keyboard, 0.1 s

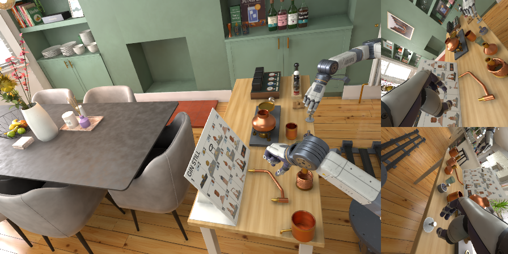R 463 828 1130, -23 96 15, -55 0 -84, 27, tips 15 26 125, 24 67 126, 6 68 126, -10 40 66, -22 39 60. L 154 686 635, -33 94 10, 10 14 -98, 14, tips 15 -26 124, 16 -67 126, 6 -44 74, -10 -40 66, -21 -39 59. Base. Camera 899, -13 58 81, 98 21 0

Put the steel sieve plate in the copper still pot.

L> x1
